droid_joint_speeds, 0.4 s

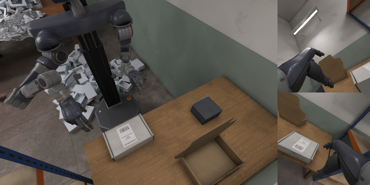R joints 57 75 -65 117 58 -83 53, 491 -176 1043, 11 21 -97, 99 0 11, 96, tips 15 -10 124, 24 103 125, 6 106 125, -10 40 66, -21 39 59. L joints -6 -22 -16 129 -86 -20 74, 454 129 1027, 91 2 -41, -41 -1 -91, 96, tips 15 12 123, 23 -101 126, 7 -106 126, -10 -40 66, -22 -39 59. Torso joints 549. Base. Camera 905 -52 1643, -57 21 -79, 45 89 -8

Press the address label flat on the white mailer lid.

[0.13, 0.00, 0.07, 0.09, 0.11, -0.05, -0.05, 0.00, 0.000, 0.000, 0.000, 0.000, 0.004, -0.001, 0.000, 0.000, 0.000, 0.000, 0.000, 0.000, 0.000, 0.000, 0.000, 0.03, -0.10, 0.15, 0.11, 0.18, 0.16, -0.09, 0.00, 0.000, 0.000, 0.000, 0.000, 0.000, 0.000, 0.000, 0.000, 0.000, 0.000, 0.000, 0.000, 0.000, 0.000, 0.000, -0.001, 0.000, 0.000, 0.000]
